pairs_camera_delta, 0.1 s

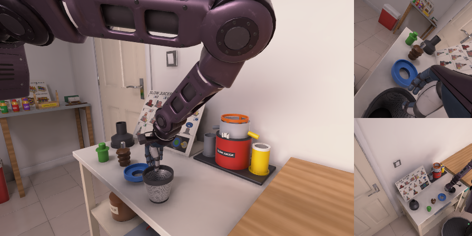R -73 151 574, 1 97 23, -52 -19 83, 22, tips 13 22 104, 18 56 105, 3 57 105, -10 57 102, -23 59 92. Base. Camera 367, -2 -97 -24

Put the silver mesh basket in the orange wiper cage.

position x=+0 y=+0 z=+0 rotation rx=+0.1 ry=+0.1 rz=-0.1 grip=+1 thumb thumb_x=+0 thumb_y=+0 thumb_z=+0 index index_x=+0 index_y=+0 index_z=+0 middle middle_x=+0 middle_y=+0 middle_z=+0 ring ring_x=+0 ring_y=+0 ring_z=+0 little little_x=+0 little_y=+0 little_z=+0 | base forward=+0 left=+0 turn_left=+0.0
